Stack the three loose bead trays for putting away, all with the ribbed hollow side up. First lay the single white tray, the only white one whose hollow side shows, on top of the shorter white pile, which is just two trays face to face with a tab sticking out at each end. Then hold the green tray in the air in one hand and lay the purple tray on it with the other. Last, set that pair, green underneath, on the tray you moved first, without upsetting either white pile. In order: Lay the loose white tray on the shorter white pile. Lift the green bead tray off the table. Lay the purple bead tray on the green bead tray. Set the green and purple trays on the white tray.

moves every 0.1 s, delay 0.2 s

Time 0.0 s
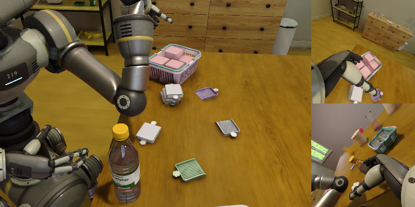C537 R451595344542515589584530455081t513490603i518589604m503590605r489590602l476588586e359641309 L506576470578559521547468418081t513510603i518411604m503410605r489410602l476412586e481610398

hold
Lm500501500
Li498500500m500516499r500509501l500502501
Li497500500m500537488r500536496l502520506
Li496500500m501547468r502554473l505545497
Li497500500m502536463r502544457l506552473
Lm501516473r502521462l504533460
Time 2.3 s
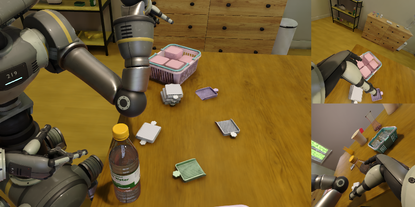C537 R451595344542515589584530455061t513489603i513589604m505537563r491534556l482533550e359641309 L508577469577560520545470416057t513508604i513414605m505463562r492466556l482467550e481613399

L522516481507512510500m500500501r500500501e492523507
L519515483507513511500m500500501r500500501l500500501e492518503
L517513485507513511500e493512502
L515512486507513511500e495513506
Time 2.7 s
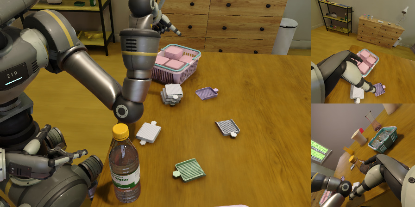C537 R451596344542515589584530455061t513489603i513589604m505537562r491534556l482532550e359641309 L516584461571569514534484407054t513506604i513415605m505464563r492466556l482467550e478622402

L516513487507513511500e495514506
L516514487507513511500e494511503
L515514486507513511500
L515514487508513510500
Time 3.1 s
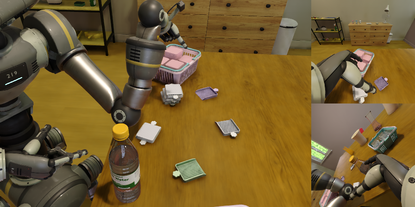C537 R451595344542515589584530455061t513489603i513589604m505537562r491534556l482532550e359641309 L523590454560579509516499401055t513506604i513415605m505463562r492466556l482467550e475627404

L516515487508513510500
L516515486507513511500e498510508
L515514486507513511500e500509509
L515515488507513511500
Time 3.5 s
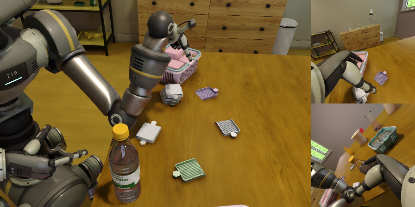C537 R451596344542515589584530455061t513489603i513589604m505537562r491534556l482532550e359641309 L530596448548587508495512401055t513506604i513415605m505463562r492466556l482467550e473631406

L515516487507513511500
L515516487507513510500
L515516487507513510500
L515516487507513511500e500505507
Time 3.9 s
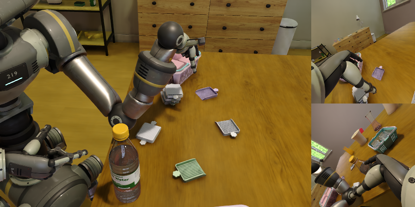C537 R451595344542515589584530455061t513489603i513589604m505537562r491534556l482532550e359641309 L536604443534593510473520406055t513506604i513415605m505463562r492466556l482467550e472634407

L514516487507513511500e502506511
L514516487507513511500
L514517487507513511500
L514516487507513510500
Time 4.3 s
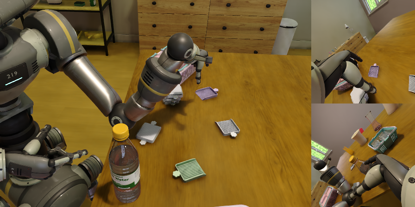C537 R451595344542515589584530455061t513489603i513589604m505537562r491534556l482532550e359641309 L543612436519597516449524418055t513506604i513415605m505463562r492466556l482467550e472636410

L514517487507514510500
L514517487507514511500
L514518487507513511500
L514518487507513510500
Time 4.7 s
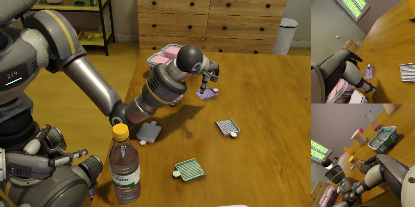C537 R451595344542515589584530455061t513489603i513589604m505537562r491534556l482532550e359641309 L548619431508597523431522431055t513506604i513415605m505463562r492466556l482467550e472637411

L514518487508513510500e505501510
L514518487508513511500e508500516
L513519488507513511500e509499517
L513518488507513511500e509499515
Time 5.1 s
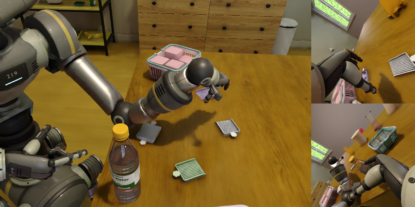C537 R451595344542515589584530455061t513489603i513589604m505537562r491534556l482532550e359641309 L554626426498594534416517449055t513506604i513415605m505463562r492466556l482467550e474637415

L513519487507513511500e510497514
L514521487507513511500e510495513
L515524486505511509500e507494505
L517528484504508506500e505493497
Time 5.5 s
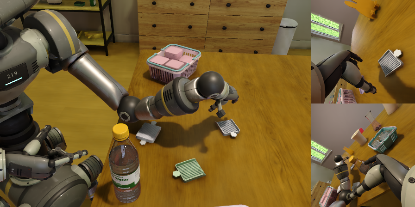C537 R451595344542515589584530455061t513489603i513589604m505537562r491534556l482532550e359641309 L559635421490588546406506468055t513506604i513415605m505463562r492466556l482467550e479635422

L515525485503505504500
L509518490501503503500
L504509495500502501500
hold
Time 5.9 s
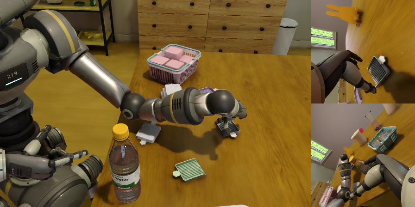C537 R451596344542515589584530455061t513489603i513589604m505537562r491534556l482532550e359641309 L565645415487585551403500476055t513506604i513415605m505463562r492466556l482467550e481632420

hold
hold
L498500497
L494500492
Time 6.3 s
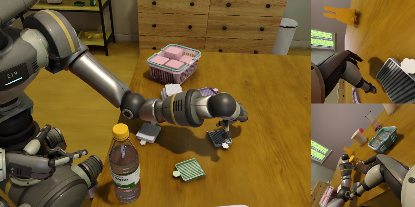C537 R451595344542515589584530455061t513489603i513589604m505537562r491534556l482532550e359641309 L566646415488585551403500477055t513506604i513415605m505463562r492466556l482467550e480632420

L489500485
L485500479
L484499479
L485500481
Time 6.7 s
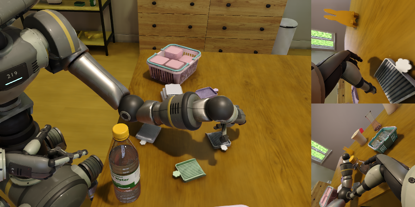C537 R451595344542515589584530455061t513489603i513589604m505537562r491534556l482532550e359641309 L561646409488585551403500477055t513506604i513415605m505463562r492466556l482467550e478633417

L490500487
L494500492
L497500496
hold
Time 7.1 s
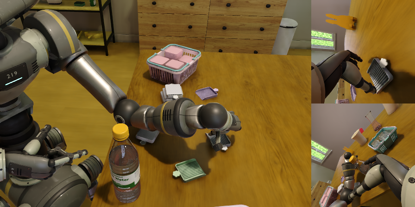C537 R451595344542515589584530455061t513489603i513589604m505537562r491534556l482532550e359641309 L557646402488585551403500477055t513506604i513415605m505463562r492466556l482467550e475634413

hold
hold
L499500500500501500500
L497500499
L495501497500502500500
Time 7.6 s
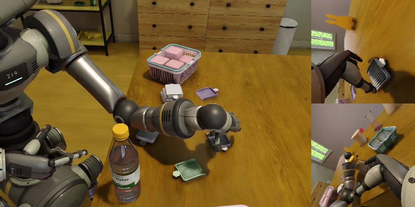C537 R451595344542515589584530455061t513489603i513589604m505537562r491534556l482532550e359641309 L556646402488585551403500478055t513506604i513415605m505463562r492466556l482467550e475635413

L494501497500503500500
L495500497
L497500498
hold
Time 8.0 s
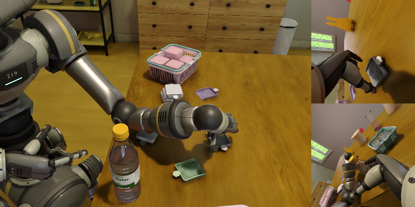C537 R451595344542515589584530455061t513489603i513589604m505537562r491534556l482532550e359641309 L554646401490585552402500481055t513506604i513415605m505463562r492466556l482467550e473637413

hold
hold
L500505500
L500511499501499500500
L500513499501498500500
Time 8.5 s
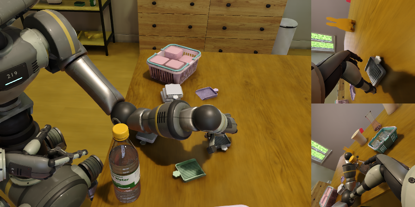C537 R451595344542515589584530455061t513489603i513589604m505537562r491534556l482532550e359641309 L554646401490585552402500481055t513506604i513415605m505463562r492466556l482467550e473637413

L500510499
L500508499
L500506500
hold
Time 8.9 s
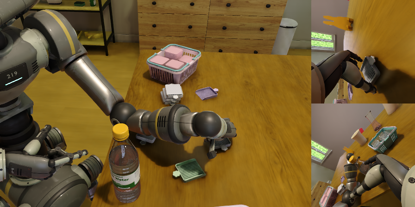C537 R451595344542515589584530455061t513489603i513589604m505537562r491534556l482532550e359641309 L553651400489585552402500479055t513506604i513415605m505463562r492466556l482467550e472638413

hold
Lt500497501i500504501
Lt500493501i500507501
Lt500490500i500510500
Lt500489500i500512500
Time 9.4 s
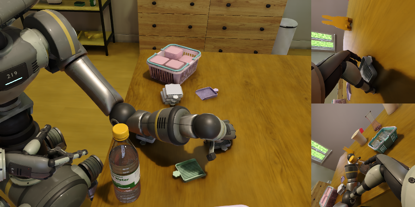C537 R451595344542515589584530455061t513489603i513589604m505537562r491534556l482532550e359641309 L554653400489585552402500479053t512506604i513416605m505463562r492466556l482467550e472638413

Lt500490500i500511500
Lt501499500i500502500
Lt502495501i501506501m500500499r500500499
Lt502490501i501511501m500500497r500500497l500500498
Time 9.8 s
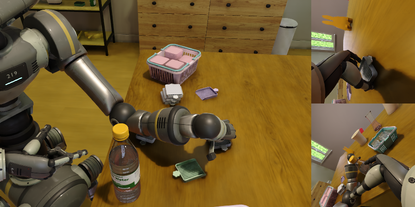C537 R451595344542515589584530455061t513489603i513589604m505537562r491534556l482532550e359641309 L554652400489585552402500479042t512498604i512425605m505463562r492466555l482467550e472638413

Lt501487500i501513500
Lm500500497l501500498
Lm500500497r500500498l501500498
Lr500500498
Lt502488500m500500497r500500498l500500498
L500500500
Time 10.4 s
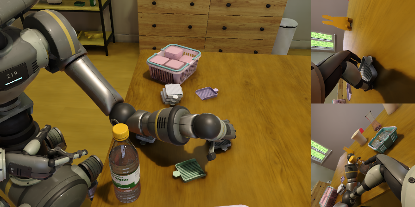C537 R451595344542515589584530455061t513489603i513589604m505537562r491534556l482532550e359641309 L554652400489585552402500479040t511497604i512426605m505463557r492466551l483467547e472638413

L500494500m500500498r500500498l500500498
L499486500500498500500m500500498r500500498
L494481501500492500500
L488481502500486500500
L487485502500483500500t499488500m500499498r500499499l500499499e505490494
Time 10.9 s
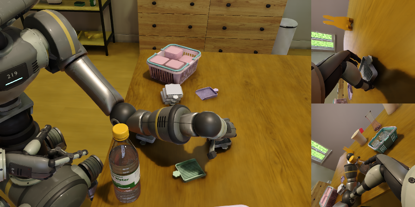C537 R451595344542515589584530455061t513489603i513589604m505537562r491534556l482532550e359641309 L553648400487584552403500476040t513498605i512426605m505463555r492467549l482467545e473636412

L488489502500482500500
L488492503500482500500
L488493502500482500500e500490487
L488494502500482500500r499499499l500499499e495488479
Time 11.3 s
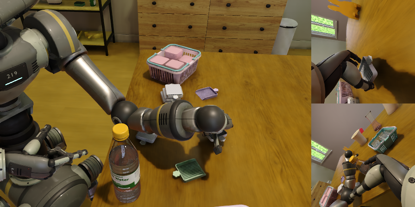C537 R451595344542515589584530455061t513489603i513589604m505537562r491534556l482532550e359641309 L547642401475585547412500452041t512497604i512426605m505462553r492466548l482466544e475632409

L488495502500482500500e491486474
L487495503500482501500e491485474
L487496503501482501500e492484476
L488497503501482500500e493482479
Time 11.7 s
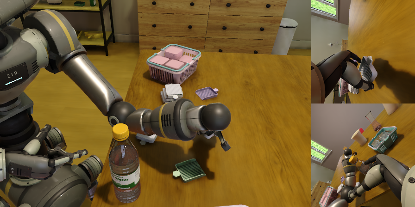C537 R451595344542515589584530455061t513489603i513589604m505537562r491534556l482532550e359641309 L541640402463585537429500430041t512497604i512426605m505462552r491465547l482465543e471626398

L487496503500482500500e494481481
L487496503500482500500e495480482
L487498503501482500500e496480484
L487498503501482500500e497480486
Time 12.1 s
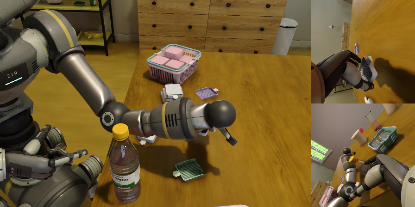C537 R451595344542515589584530455061t513489603i513589604m505537562r491534556l482532550e359641309 L534638403453585524454500411041t512497604i512426605m505462552r491465547l482465543e469618390

L487497504500482500500e498479487
L487498504500483500500e498479489
L487499503500483500500e499478491
L487499503500482500500e500478492
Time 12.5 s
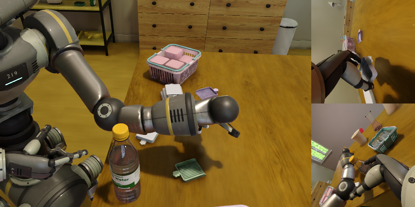C537 R451595344542515589584530455061t513489603i513589604m505537562r491534556l482532550e359641309 L529637404448585512477500403041t512497604i512426605m505462552r491465547l482465543e468609384

L486499503500482500500e500478493
L486500503500482500500e500479494
L486499503500482500500e501478495
L486499503500482500500e501479496
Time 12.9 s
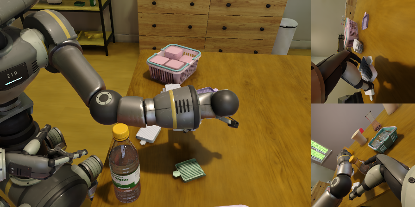C537 R451595344542515589584530455061t513489603i513589604m505537562r491534556l482532550e359641309 L523637405447585498504500400041t512497604i512426605m505462552r491465547l482465543e467599381

L486500503500482500500e501481497
L485500503500482501500e501482498
L485500504500482501500e501482499
L485501504500482500500e501480499
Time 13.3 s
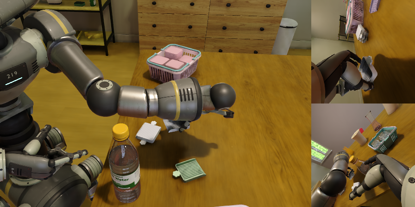C537 R451595344542515589584530455061t513489603i513589604m505537562r491534556l482532550e359641309 L516637406450585483532500405041t512497604i512426605m505462552r491465547l482465543e468590379

L485501504500482500500e501479500
L485501503500482500500e501478501
L485502503500482500500e502477502
L485502503500482500500e502477503
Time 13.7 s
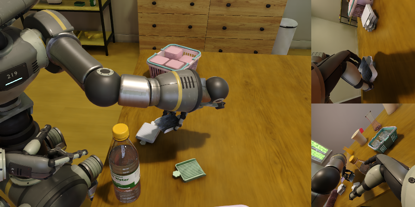C537 R451595344542515589584530455061t513489603i513589604m505537562r491534556l482532550e359641309 L510637407456584469557500418041t512497604i512426605m505462552r491465547l482465543e468581379

L486503503500482500500e503476505
L486503503500482500500e504476507
L484504503500482500500e503476507
L481507503501484500500e501479505
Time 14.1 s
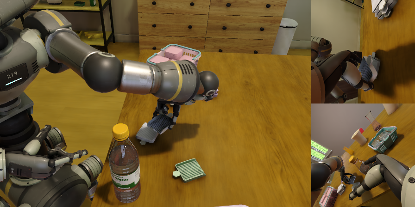C537 R451595344542515589584530455061t513489603i513589604m505537562r491534556l482532550e359641309 L504638408466584458577500437041t512497604i512426605m505462552r491465547l482465543e469571381

L478510503501487500500e499484503
L482510503500490500500e499490503
L488508503500494500500e501494503
hold
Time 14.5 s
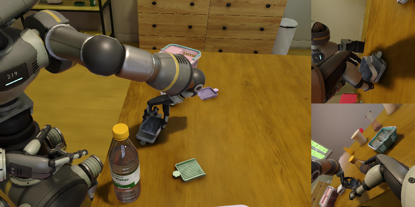C537 R451595344542515589584530455061t513489603i513589604m505537562r491534556l482532550e359641309 L495642409477585452590500456041t512497604i512426605m505462552r491465547l482465543e469563383

L499502500
hold
hold
L500504501499499501500
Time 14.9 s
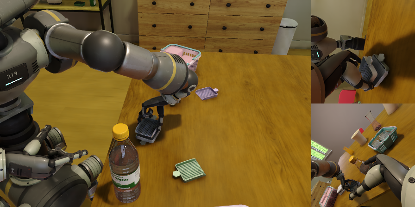C537 R451596344542515589584530455061t513489603i513589604m505537562r491534556l482532550e359641309 L493644409478585452591500459041t512497604i512426605m505462552r491465547l482465543e470563383

L501508501e508500507
L501509501499500501500e508497508
L500507500e507497507
L500506500e506497506
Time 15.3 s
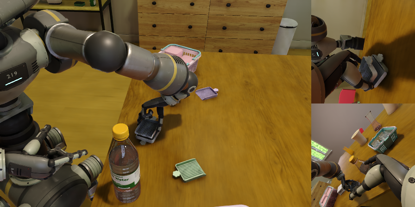C537 R451595344542515589584530455061t513489603i513589604m505537562r491534556l482532550e359641309 L494646410478584451592501460041t512497604i512426605m505462552r491465547l482465543e472563385

L501505500e505497506
hold
hold
hold
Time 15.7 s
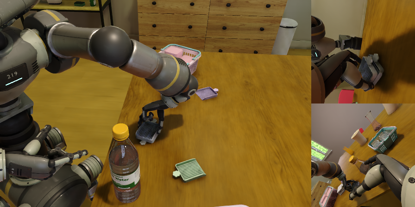C537 R451595344542515589584530455061t513489603i513589604m505537562r491534556l482532550e359641309 L494648410477584450592501460041t512497604i512426605m505462552r491465547l482465543e474561388

hold
Lt501494500i501506500
Lt500499500i500501500
Lt500501500i500499500
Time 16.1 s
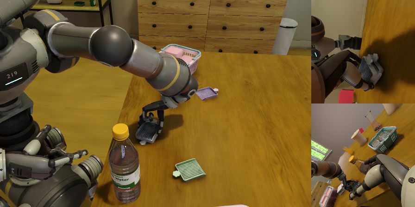C537 R451595344542515589584530455061t513489603i513589604m505537562r491534556l482532550e359641309 L493648410477584450592501460041t512498604i513425605m505462552r491465547l482465543e474561387

hold
Lt500501500i500499500
Lt500501500i500499500
Lt500505500i500495500
Lt500506500i500492500m500501504r500500501l500501501
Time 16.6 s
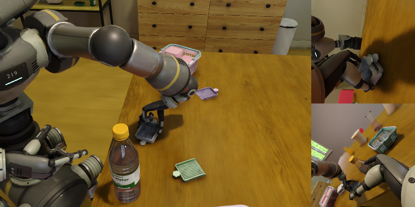C537 R451595344542515589584530455061t513489603i513589604m505537562r491534556l482532550e359641309 L494648410477584450592501460044t512500604i513424605m505462552r491465547l482465543e474561387

Lt501504500i500494500m500502506r500501505l500502504
Lm500501506r500501504l500501503
Lm500500505l500500504
Lm500499504r500500502l501501503
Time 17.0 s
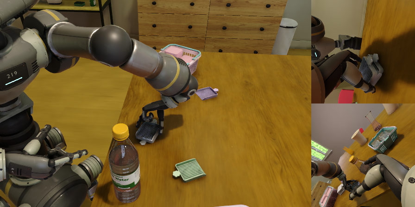C537 R451595344542515589584530455061t513489603i513589604m505537562r491534556l482532550e359641309 L494648410477584450592501460053t512505604i512416605m505464557r491466550l482466545e474561387

L500496500l501501503e501494503
L500490500m500500502r500500502l501501502e501485507
L503482495500502499500r500500502e498477509
L511476485502507498500l500500501e494473508
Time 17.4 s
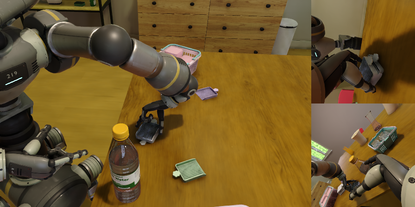C537 R451596344542515589584530455061t513489603i513589604m505537562r491534556l482532550e359641309 L494647410477584450592501460053t513505604i512416605m505463561r491466553l482467549e474558389

L517477477504512497500r500500502e493476506
L520484473504515496500e496485504
L521490472504515495500e498492503
L522492472504515495500e499501499
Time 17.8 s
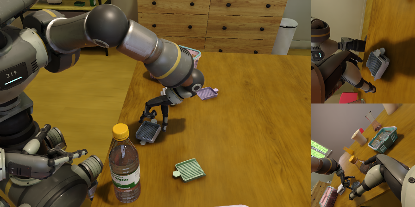C537 R451596344542515589584530455061t513489603i513589604m505537562r491534556l482532550e359641309 L499638403474586457585499448052t513505604i512416605m505464562r491466555l482467550e472549392

L522495471504516495500e498510492
L521499470505516495500e499518488
L522502470505515495500
L521502472504515495500
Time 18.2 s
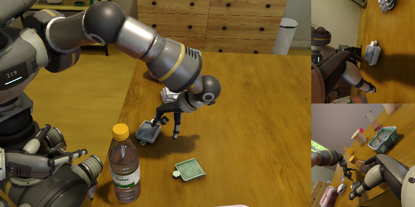C537 R451596344542515589584530455061t513489603i513589604m505537562r491534556l482532550e359641309 L510635389472592471568498427052t513505604i512416605m505464562r491466556l482467550e471553389

L520506472504516495500
L521510471504516495500
L520514473503514496500
L517516477502510496500
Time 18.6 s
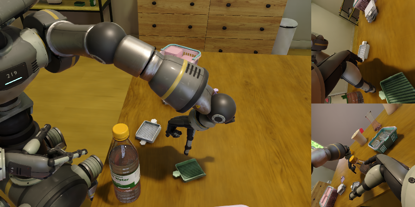C537 R451595344542515589584530455061t513489603i513589604m505537562r491534556l482532550e359641309 L518637378473595483551499414052t513505604i512416605m505464562r491466556l482467550e473565386

L513516483502507497500
L508514489501504498500
L504509494
hold
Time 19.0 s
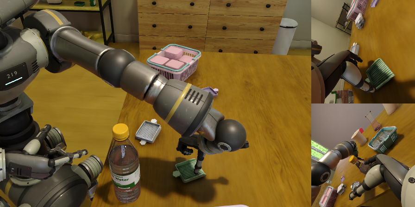C537 R451595344542515589584530455061t513489603i513589604m505537562r491534556l482532550e359641309 L525644369476596490538500407052t513505604i512416605m505464562r491466556l482467550e478581388

hold
hold
hold
L500506500500501500500
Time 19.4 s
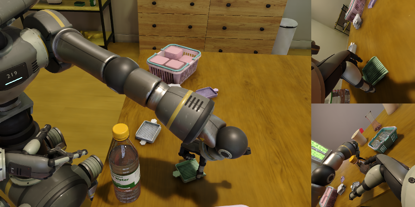C537 R451595344542515589584530455061t513489603i513589604m505537562r491534556l482532550e359641309 L525645368476597490538500407052t513505604i512416605m505464562r491466556l482467550e479582388

L500512501
L501513501
L501511501
L500509501
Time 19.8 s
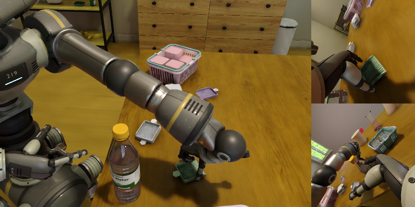C537 R451596344542515589584530455061t513489603i513589604m505537562r491534556l482532550e359641309 L525649369476597490537500407052t513505604i512416605m505464562r491466556l482467550e479585389

L500506500
hold
hold
Lt500497500i500502500
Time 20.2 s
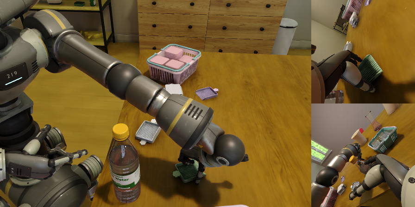C537 R451595344542515589584530455061t513489603i513589604m505537562r491534556l482532550e359641309 L525652369476597490537500407052t513505604i512416605m505464562r491466556l482467550e480588390

L500500500t500494500i500505500
Lt500491500i500508500
Lt500490500i500510500
Lt500494500i500510500
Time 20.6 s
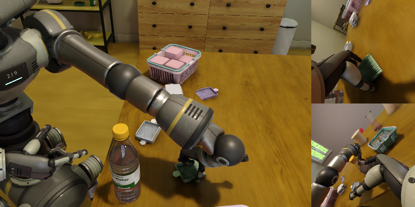C537 R451595344542515589584530455061t513489603i513589604m505537562r491534556l482532550e359641309 L525652369476597490537500407044t513499604i512421605m505464562r491466556l482467550e480588390

Lt500498500i500502500
Lt500492501i501505501m500500499r500500499l500500499
Lt500487500i501510500m500500497r500500497l501500498
Lt500486500i501512500
